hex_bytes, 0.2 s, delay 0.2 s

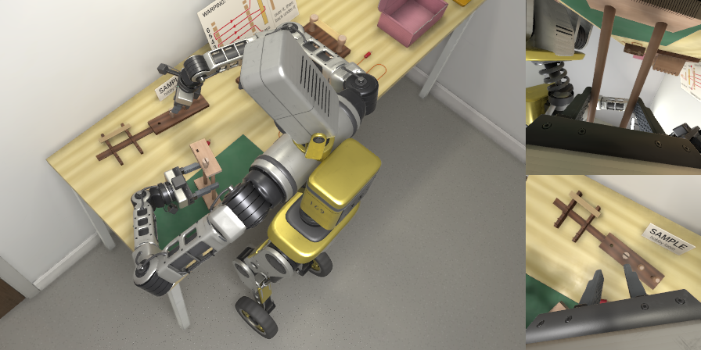R -184 1417 974, -35 93 5, 6 -3 100, 37. L -71 1433 733, 88 0 47, -47 0 88, 72. Base. Camera 1557, 6 89 46, 100 -6 0

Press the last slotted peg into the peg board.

7DD8478D67CD82D88EA9F8008008008008008006A2800800800
